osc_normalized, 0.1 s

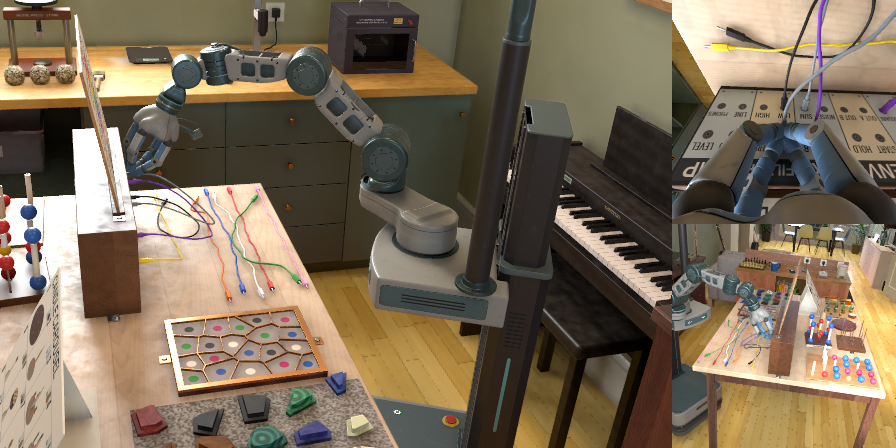R 768 -2 143, 42 24 -87, 18 92 35, 0, tips 0 -11 159, 12 0 160, 0 8 158, -9 0 158. Base. Camera 37 1670 925, 12 -88 -45, -98 -17 7

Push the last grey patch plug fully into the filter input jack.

[0.005, 0.004, 0.000, 0.029, -0.056, -0.001, 1.00, 0.000, -0.006, 0.003, 0.009, 0.000, 0.006, 0.000, 0.009, 0.006, -0.012, 0.000, 0.006, 0.000, 0.000, 0.000]
